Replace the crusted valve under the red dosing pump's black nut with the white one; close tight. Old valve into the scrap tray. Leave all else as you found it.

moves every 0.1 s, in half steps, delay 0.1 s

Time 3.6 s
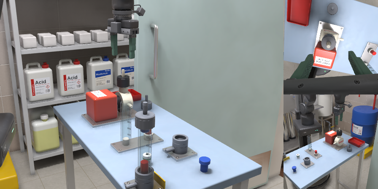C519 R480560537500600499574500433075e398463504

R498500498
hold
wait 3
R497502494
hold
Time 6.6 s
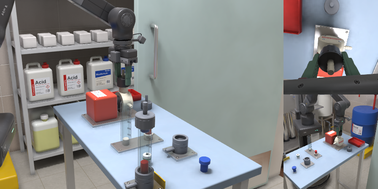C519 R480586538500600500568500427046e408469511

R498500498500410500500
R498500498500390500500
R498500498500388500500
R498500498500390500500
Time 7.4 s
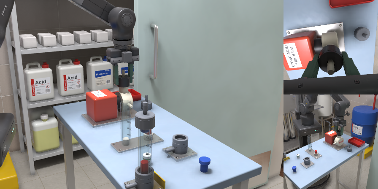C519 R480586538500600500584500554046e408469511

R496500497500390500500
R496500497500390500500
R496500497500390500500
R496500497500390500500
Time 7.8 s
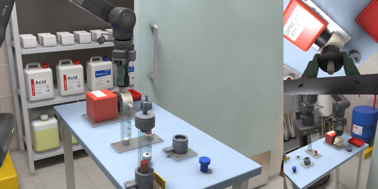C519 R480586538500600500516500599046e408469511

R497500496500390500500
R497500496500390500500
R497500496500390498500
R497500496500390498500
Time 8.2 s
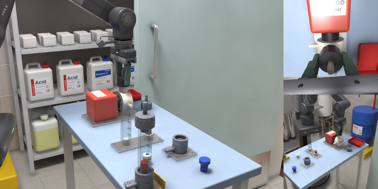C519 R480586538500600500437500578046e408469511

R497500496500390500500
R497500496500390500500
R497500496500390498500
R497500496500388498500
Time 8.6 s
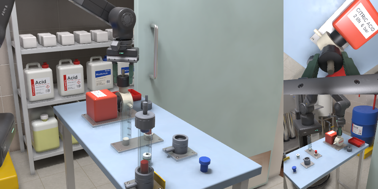C519 R480586538500600500400500506046e408469511

R497500496500388500500
R499500496500390500500
R499500496500390498500
R499500496500390500500
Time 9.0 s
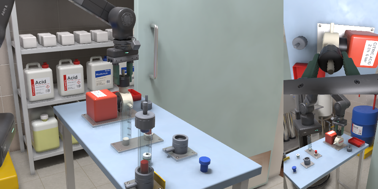C519 R480585538500600500429500429046e408469511

R499500496500390500500
R499500496500390500500
R499500496500398500500
R499500496500436500500
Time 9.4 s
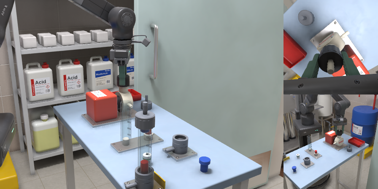C519 R479585538500600500505500400046e408469511

hold
hold
R498500498500500500500
R498500498500500500512
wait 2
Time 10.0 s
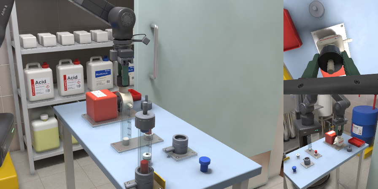C519 R479585538500600500533500406046e408469511

hold
hold
hold
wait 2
R499502496500508500500
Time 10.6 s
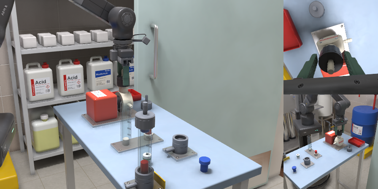C519 R480585538500600500533500406058e408469511

R499502496502546500500
R498500498502588500500
R496500497500606500500
R496500497500608500500
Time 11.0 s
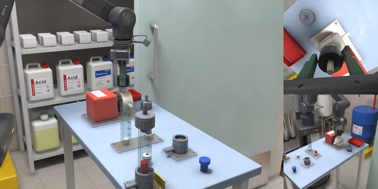C519 R480585538500600500488500401058e408469511

R498500498500610500500
R499500496500610500500
R499500496500610500500
R498500498500610500500
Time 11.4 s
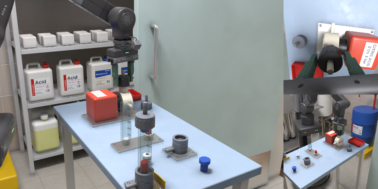C519 R479585538500600500419500442058e408469511

R498500498500610500500
R498502498500610500500
R498502498500610500500
R498500498500608500500
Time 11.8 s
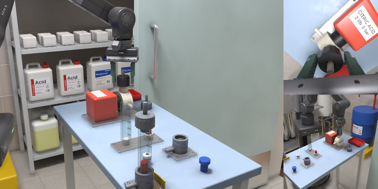C519 R480585538500600500402500522058e408469511

R498500498502608500500
R499500496502610500500
R499500496500610500500
R498500498500610500500
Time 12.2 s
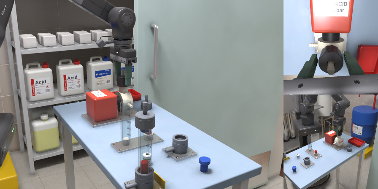C519 R480585538500600500450500587058e408469511

R496502497500610500500
R496502497502610500500
R498500498502610500500
R499500496500610500500
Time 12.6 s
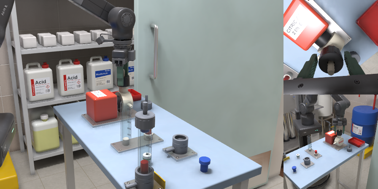C519 R479585538500600500531500595058e408469511

R499500496500610500500
R498500498500610500500
R498500498500610500500
R498502498500610500500
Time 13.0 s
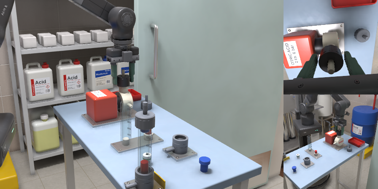C519 R480585538500600500592500540058e408469511

R498500498502610500500
R498500498502608500500
R499500496500608500500
R499500496500602500500
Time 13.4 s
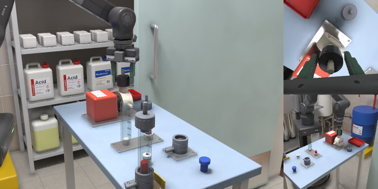C519 R480585538500600500591501459058e408469511

R498500498500564500500
R496500497500522500500
hold
hold
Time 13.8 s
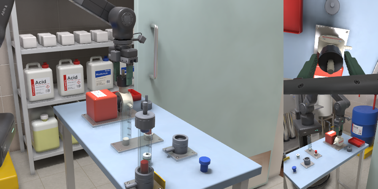C519 R479585538500600500569501428058e408469511

R498502498500500498460
R498502498500500498460
R498500498500500500460
hold
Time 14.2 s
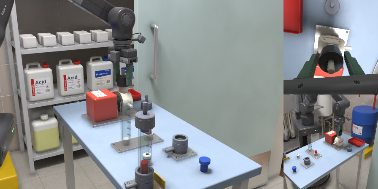C519 R479585538500600500569500428058e407469511

R499500496500500500460
R498500498500500500490
R498500498500492500490
R498500498500452500490
R498500498500412500500
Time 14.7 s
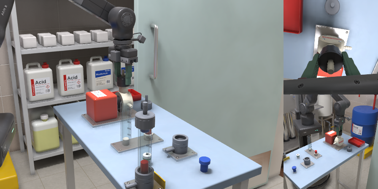C519 R480585538500600500571500429046e408469511

R498500498500394500500
R498500498500390500500
R498500498500390500500
R498500498500390500500
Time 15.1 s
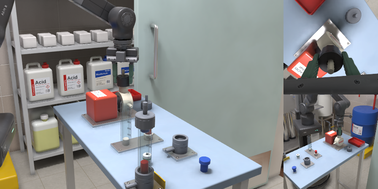C519 R480585538500600500600500496046e408469511

R496500497500390500500
R496500497500390500500
R496500497500390500500
R496500497500390498500
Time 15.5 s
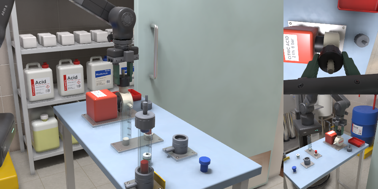C519 R480585538500600500570500571046e408469511

R496500497500390498500
R496500497500390500500
R496500497500390500500
R497500496500390498500
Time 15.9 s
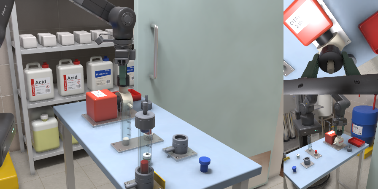C519 R480585538500600500494500600046e408469511

R497500496500390500500
R497500496500390500500
R497500496500390500500
R497500496500390500500
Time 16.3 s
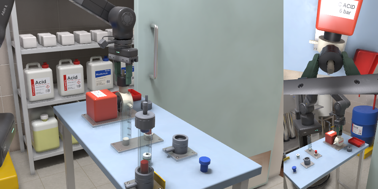C519 R480585538500600500422500563046e408469511

R497500496500390500500
R497500496500390500500
R497500496500390500500
R497500496500390500500
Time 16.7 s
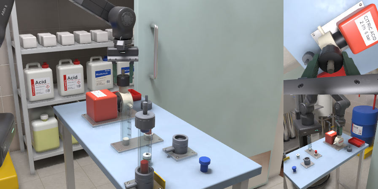C519 R480585538500600500401500484046e407469511

R497500496500390500500
R499500496500390500500
R499500496500388500500
R499500496500390498500
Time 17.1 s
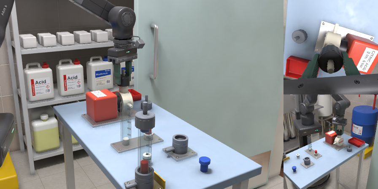C519 R480585538500600500446500416046e407469511

R499500496500390498500
R499500496500398500500
R499500496500436500500
hold
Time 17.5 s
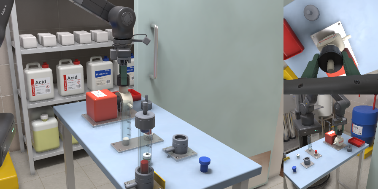C519 R480585538500600500524500403046e407469511

R498500498500496500500
hold
hold
R499500496500500500512
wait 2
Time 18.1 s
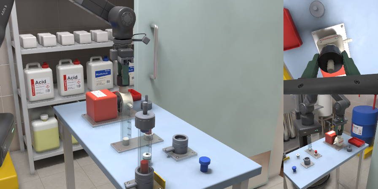C519 R480585538500600500534500406046e407469511

hold
R498502498500508500500
R498502498500544500500
R498500498500582498500
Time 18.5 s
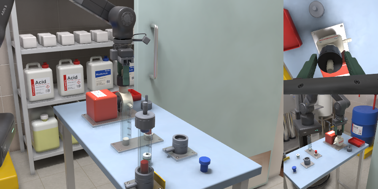C519 R480585538500600500531500405058e408469511

R496500497500598498500
R496500497502602500500
R498500498502602500500
R498500498500602500500
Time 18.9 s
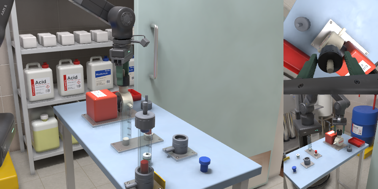C519 R479585538500600500464500407058e407469511

R498500498500602500500
R498500498500604500500
R499502496500604500500
R498502498502602500500
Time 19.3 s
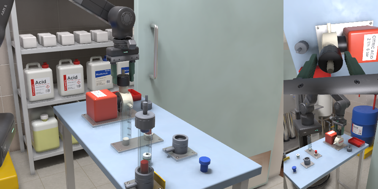C519 R480585538500600500409500459058e407469511

R498500498502602500500
R499500496500602500500
R499500496500602500500
R496500497500602500500
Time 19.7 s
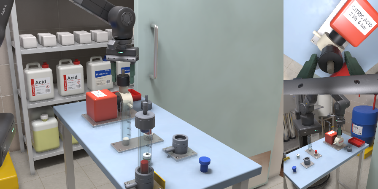C519 R480585538500600500406500535058e407469511

R496500497502604500500
R498500498502604500500
R498500498500602500500
R498502498500602500500
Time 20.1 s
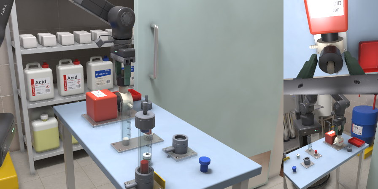C519 R479585538500600500459500591058e407469511

R498502498502602500500
R499500496502602500500
R499500496500602500500
R498500498500602500500
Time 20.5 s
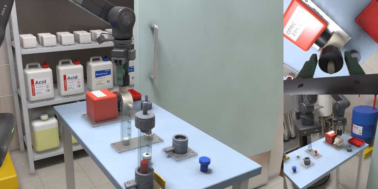C519 R480585538500600500535500594058e407469511

R498500498500602500500
R498500498502604500500
R498502498502604500500
R498500498500602500500
